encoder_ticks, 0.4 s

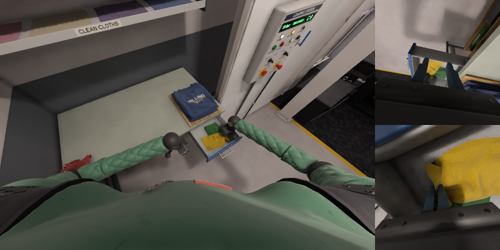R joints 18 44 -50 92 47 -71 12, 617 -320 710, 0 7 -100, -41 91 7, 5. L joints 15 37 -62 129 25 -78 12, 430 12 896, 20 -32 -93, 85 53 0, 40. Torso joints 921. Base. Head 0 58. Camera 129 -2 1665, 52 0 -85, 0 -100 0
2254,2549,1476,3094,2583,1244,2182,5,2213,2470,1337,3513,2334,1159,2188,40,921,0,0,2048,2047,2708

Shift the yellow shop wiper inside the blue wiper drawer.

2252,2560,1483,3148,2560,1210,2243,0,2213,2470,1337,3514,2333,1160,2188,40,921,0,0,2048,2046,2707
